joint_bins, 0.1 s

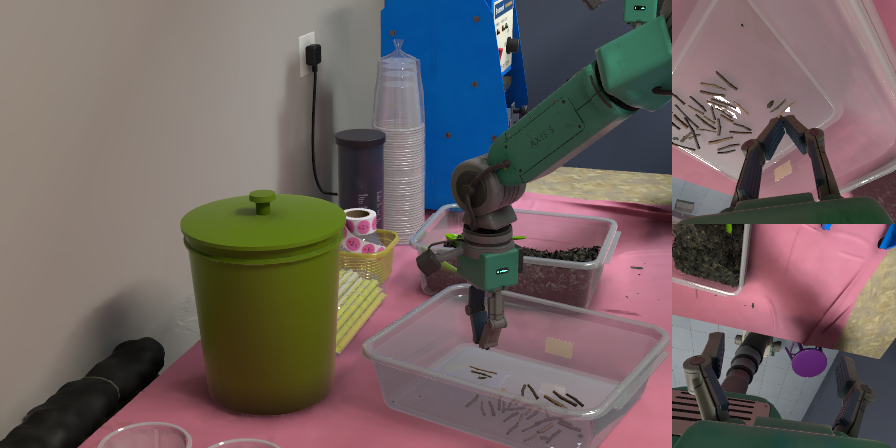R joints 159 19 46 114 -30 -67 55, 366 -130 318, 0 0 -100, 0 -100 0, 116. L joints 131 41 18 98 -58 -50 68, 508 434 54, -1 0 -100, 68 -73 0, 2. Torso joints 218. Base. Camera 283 1668 645, 31 -89 -32, -95 -32 -2

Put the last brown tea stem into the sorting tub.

128 128 128 128 128 128 128 255 129 128 127 129 127 129 129 0 128 128 128 128
